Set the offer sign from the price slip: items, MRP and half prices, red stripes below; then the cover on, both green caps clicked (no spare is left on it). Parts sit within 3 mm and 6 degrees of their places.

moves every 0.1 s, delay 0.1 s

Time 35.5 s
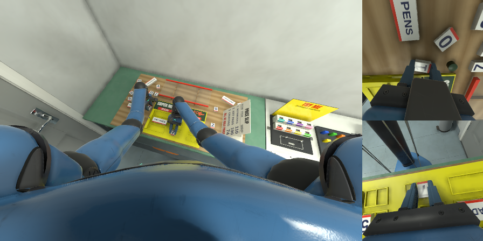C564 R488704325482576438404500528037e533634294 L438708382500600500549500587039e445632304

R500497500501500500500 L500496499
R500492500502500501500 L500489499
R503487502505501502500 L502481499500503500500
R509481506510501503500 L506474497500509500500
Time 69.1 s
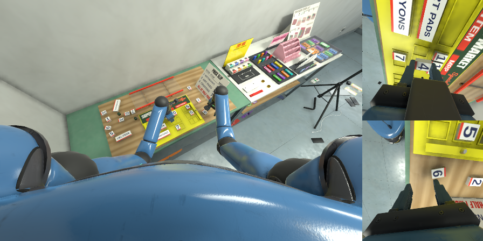C564 R560698366500600500429500570054e559643286 L491696348514599509447499585039e457650267

L535509485500504499500
L525511489500503499500
L514511494
L506507498
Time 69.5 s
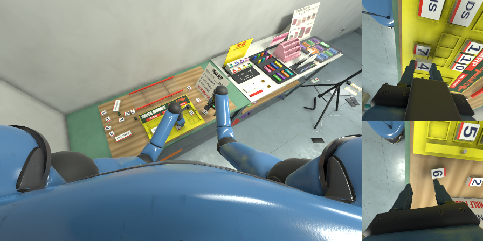C564 R560698366500600500429500570054e559643286 L504699342515599509451499587039e459650266

L502504499
hold
hold
hold
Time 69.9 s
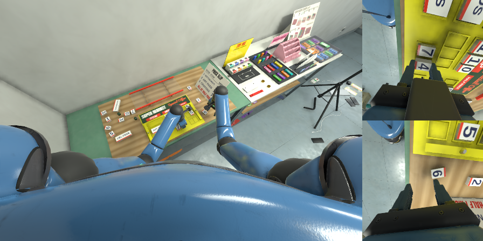C564 R560698366500600500429500570054e559643286 L506702342515598509451500587039e459650266

L500503501
L500506501
L500507501
L500507500
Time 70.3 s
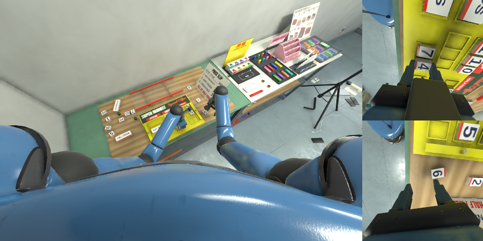C564 R560698366500600500429500570054e559643286 L506704342515598509452500587039e459650266

L500505500
L500504499
hold
hold
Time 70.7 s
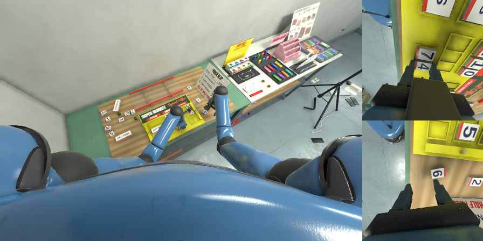C564 R560698366500600501429500570054e559643286 L506706342515598509451500587039e459650266

hold
L500500500499501500510
L500500500499501500508
L500499500500500500500
hold
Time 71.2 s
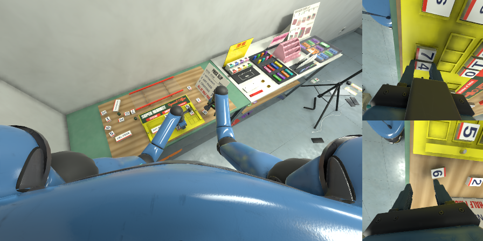C564 R560698366500600500429500570054e559643286 L506706342515599508452500588049e460650266

L500497500
L500492500
L495487499
L488484498500499500500
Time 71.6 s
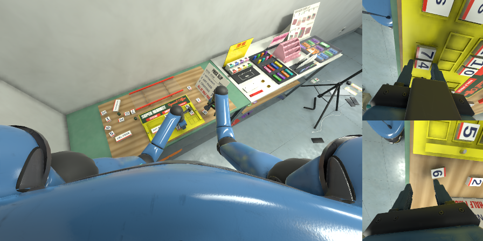C564 R560698366500600500429500570054e559643286 L505703342515598508452500588047e459650266

L474486497499498501507
L457491495499498502500
L444496492498497502500
L438499492498497502500
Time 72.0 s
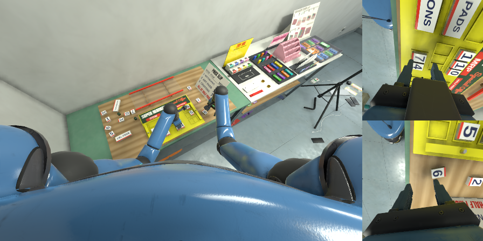C564 R560698366500600500429500570054e558643286 L491698340513599508450500586052e454651260

L434500492498497502500
L433501492499496503500
L434501491499496503500
L434500491498497503500
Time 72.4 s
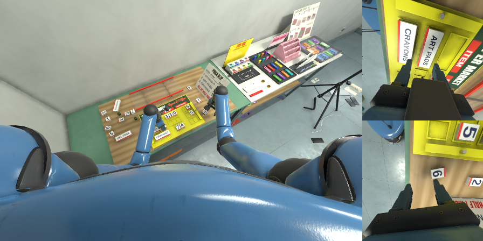C564 R560698366500600501429500570054e559643286 L462698336511599506445501583054e450652253

L433500492498497503500
L433501492498496503500
L433501492498496503500
L433500492499497504500
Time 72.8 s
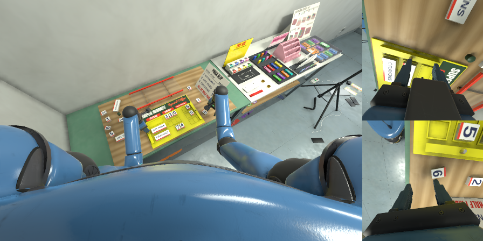C564 R560698366500600501429500570054e559643286 L433699332508600504441502580054e448652254

L433500492499497504500
L433500492498496503500
L434500492498496503500
L437500492499497503500
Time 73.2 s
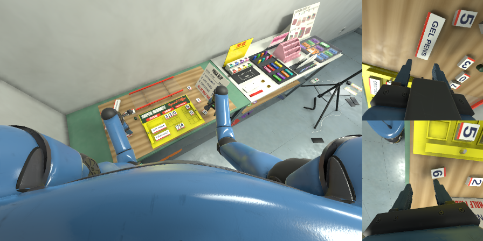C564 R560698366500600501429500570054e559643286 L408699329505600502437501578054e444651259

L444500493499498503500
L454500495499498503500
L467500497499498502500
L478500498
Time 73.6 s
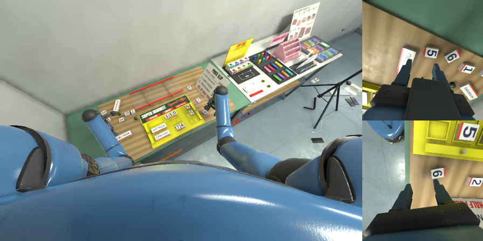C564 R560698366500600501429500570054e559643286 L382699325501600501434500575054e434649266

L488499499
hold
L500500499500500501500
hold
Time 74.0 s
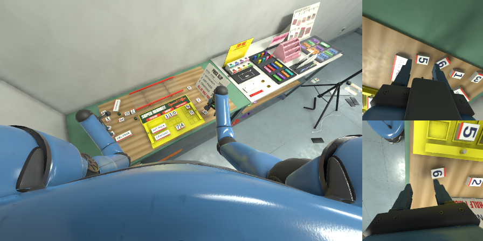C564 R560698366500600500429500570054e559643286 L377699325501600500433500574054e432648267

L500500500
hold
hold
L499500501
hold
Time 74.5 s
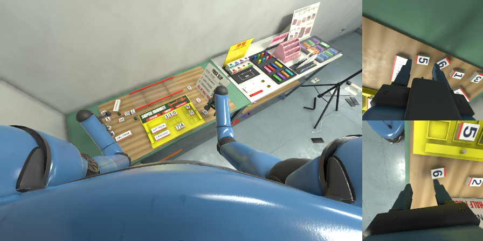C564 R560698366500600500429500570054e559643286 L377699325500600500433500574054e432648267

hold
hold
L502510499500499500500
L502521499
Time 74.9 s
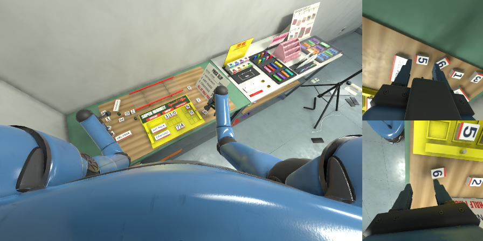C564 R560698366500600500429500570054e559643286 L377699325500600500433500574054e432648267

L501522499
L500517500
L500510500
L500503500500500500476
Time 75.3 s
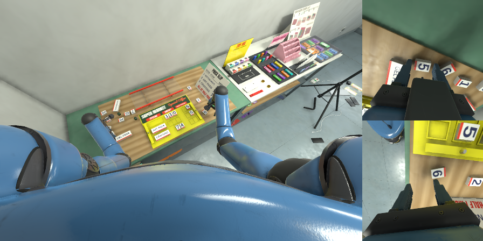C564 R560698366500600500429500570054e559643286 L378708325500600500432500574054e433648267

hold
hold
hold
hold
hold
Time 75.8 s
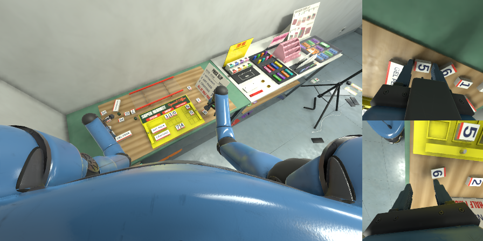C564 R560698366500600500429500570054e559643286 L378708325500600500432500574039e433648267

R499500500 L500498500
R494500503 L500492500
R488501507 L501486500
R481501510 L507480502
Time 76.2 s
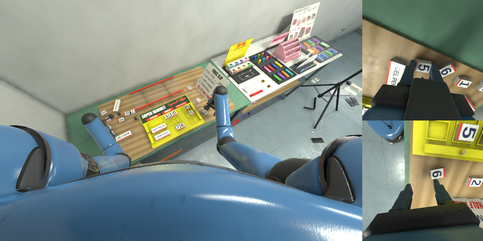C564 R558698367500600501429500570054e558642287 L378706325500600500432500574039e433648267

R477501512 L516476506500501500500
R482502510 L530482512500502500500
R489501507 L544491518500502500500
R495500502 L553496521500502500500
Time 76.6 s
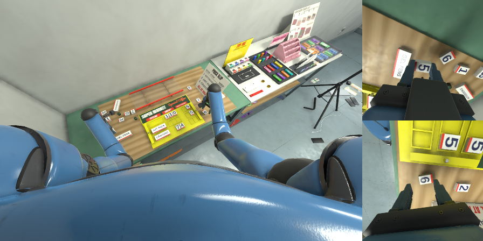C564 R551699371501600500429500570054e555640292 L388698329500600500434499575039e438649266

L557498522500503499500
L558500523500503499500
L557500523500503499500
L558500523500503499500
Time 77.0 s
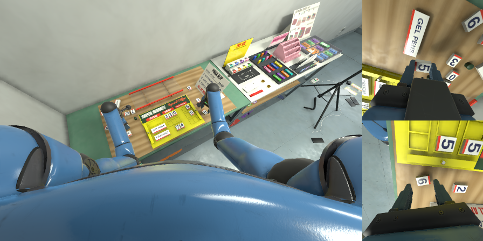C564 R549699372500600500429500570054e555640292 L412697339499600500437500578039e443650266

L558500524500503499500
L558500524500503500500
L558500524501503500500
L558500524501503499500
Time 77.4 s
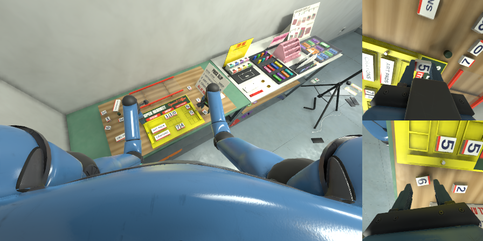C564 R549699372500600500429500570054e555640291 L438697349499600499441500581039e448649272

L558500524500503499500
L558500524500503499500
L558500524501503499500
L558499524501503499500
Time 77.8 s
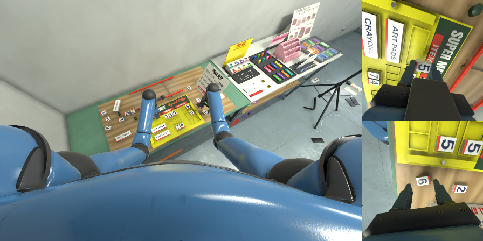C564 R549699372500600501429500570054e555640292 L463698360499600500445500583039e455645282

L558499524500503499500
L558499524500503500500
L557499523501503500500
L551501521501503499500
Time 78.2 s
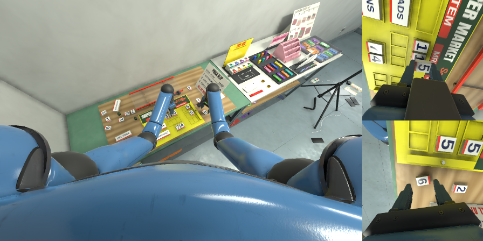C564 R549699372500600501429500570054e555640292 L486697369499600500448500585039e463639293

L544503518
L533505514500502499500
L523508510
L513509506
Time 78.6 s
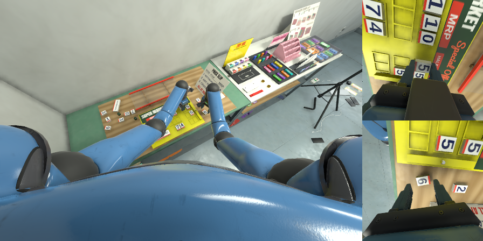C564 R549699372500600501429500570054e555640291 L506700377500600499451500587039e475626306

L505506503
L501503501
hold
hold
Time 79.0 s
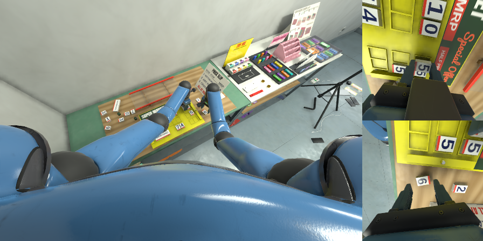C564 R549699372500600500429500570054e555640291 L509702379500600500451500587039e477624308

hold
hold
L500500499
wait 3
R500511501 L501503499
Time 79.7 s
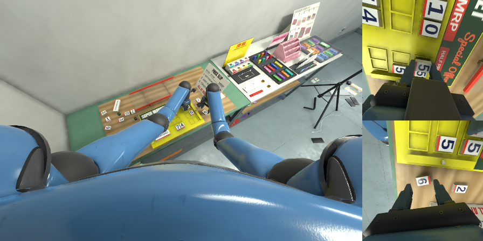C564 R549699372500600500429500570054e555640292 L509702379500600500451500587039e477625308

R500521503 L501507499501501500500
R500522502 L501508499
R500517500 L500507499
R500510499 L500505500
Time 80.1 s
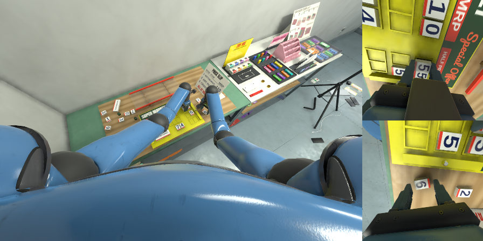C564 R549707372500600500429500570054e555639293 L509705378500600501452500588039e477624308

L499504500
R500500500 L500502499
hold
hold
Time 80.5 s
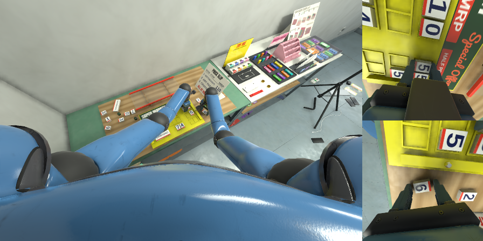C564 R549709372500600500429500570054e555639293 L509706378500600501452499588039e477624308

R500499500500500500476
hold
hold
hold
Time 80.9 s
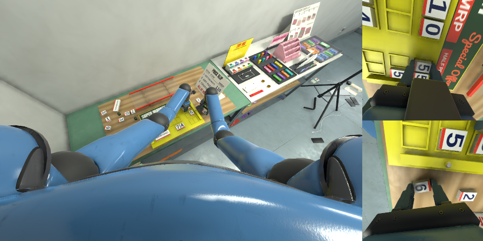C564 R549708372500600500429500570040e555639293 L509706378500600501452499588039e477624308

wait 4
L500500500500500500510
L500500500500500500508
hold
hold
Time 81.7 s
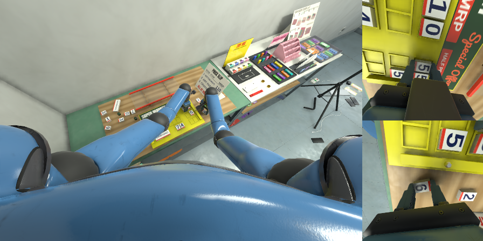C564 R549708372500600500429500570039e555639293 L509706378500600501452499588044e477624308

hold
hold
R500496500 L500496500
R500489500 L500491500
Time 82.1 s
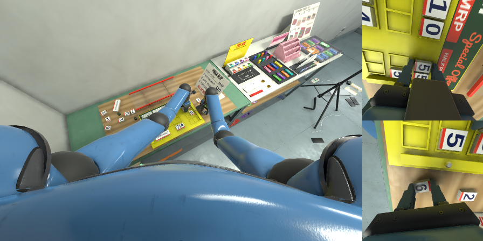C564 R549708372500600500429500570039e555639293 L509706378500600501452499588047e477624308

R498482499500497500500 L496487499
R496477498500491500500 L489484498
R492478497500480500500 L477486498500500500507
R486486497499467500500 L462492498
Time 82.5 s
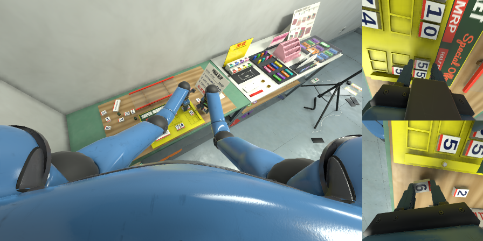C564 R549701372500600501424500566039e554639292 L507701378500600501452499588047e475627305

R482494496499458500500 L449497497
R480497496500452500500 L443499497
R479499496500450500500 L441500497499501501500
R479500496500449500500 L441500497
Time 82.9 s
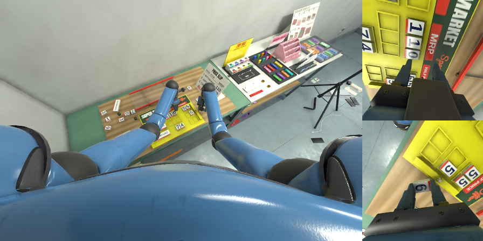C564 R540697370500600500400500501039e551640291 L483699377500600501452499588054e462636298

R480500495500449500500 L441500496
R480500495500449500500 L441500496500500500500
R480500496500449500500 L441500497
R479499496500449500500 L441500497
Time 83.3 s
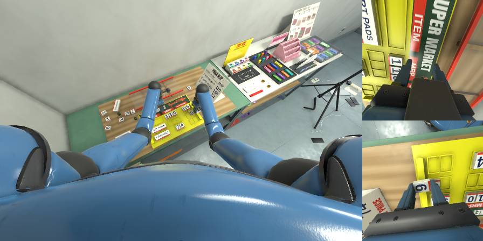C564 R531698368500600500429500430039e548640290 L457699375500600501453500588054e451639295

R479499495501449500500 L441500497
R479500495501449500500 L441500497
R481501496500452500500 L443499497500501501500
R484501497500458500500 L445499497
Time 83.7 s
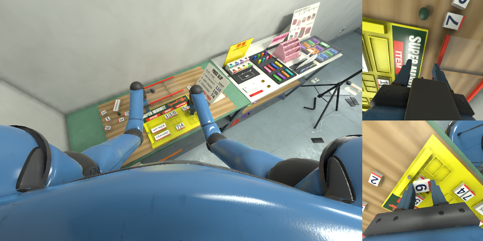C564 R523697366500600501489501401039e545640289 L434699374500600500453500588054e444639294

R486504497500466500500 L452499497
R490508497500475500500 L461500498
R494510498500484500500 L471499499500500500500
R497509499500492500500 L482499498
